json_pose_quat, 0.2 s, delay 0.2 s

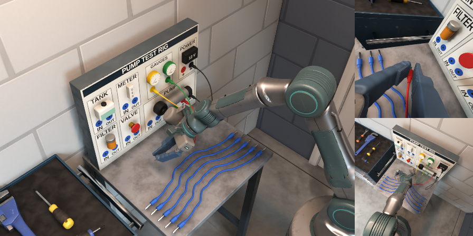R 616 283 991, 35 62 -70, 88 -47 2, 9. Base. Camera -78 804 2057, 53 -47 -71, -67 -75 0
{"arm": {"position": [0.616, 0.283, 0.991], "rotation": [0.191, -0.787, -0.480, -0.338], "gripper": 0.009}, "base": [0.000, 0.000, 0.000]}

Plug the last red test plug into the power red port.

{"arm": {"position": [0.593, 0.194, 1.017], "rotation": [0.057, -0.861, -0.396, -0.313], "gripper": 0.000}}
